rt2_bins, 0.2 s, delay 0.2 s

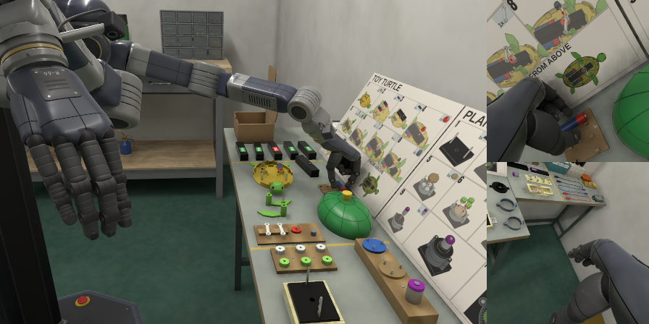R 494 -316 245, 0 0 -100, 89 -45 0, 96, tips 15 -12 123, 21 106 124, 4 106 125, -13 107 122, -28 104 102. L 735 304 22, 0 0 -100, -90 -43 0, 11, tips 15 -29 124, 15 -65 125, 6 -44 74, -10 -41 66, -21 -39 59. Camera 755 -599 436, -28 88 -38, 95 32 3

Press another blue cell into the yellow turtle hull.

0 128 128 128 128 128 128 0 128 128 128 128 128 128 128 128 128 128 128 128 128 128 128 128 128 128 128 128 128 243 128 123 128 128 131 128 128 128 128 128 128 128 128 128 128
